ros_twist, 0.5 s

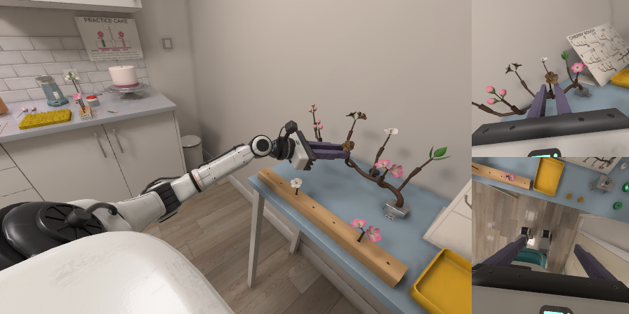R 300 -160 347, 0 0 -100, 0 -100 0, 128. L 692 229 151, 81 -58 -11, -59 -79 -18, 20. Base. Camera 128 68 446, 55 64 -54, 76 -65 0

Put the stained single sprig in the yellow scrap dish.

right_twist: {linear: {x: 0.000, y: 0.000, z: 0.000}, angular: {x: 0.00, y: 0.00, z: 0.00}}
right_gripper: {position: 0.128}
left_twist: {linear: {x: 0.030, y: -0.021, z: -0.005}, angular: {x: 0.00, y: 0.00, z: 0.00}}
left_gripper: {position: 0.020}
cmd_vel: {linear: {x: 0.000, y: 0.000}, angular: {z: 0.000}}
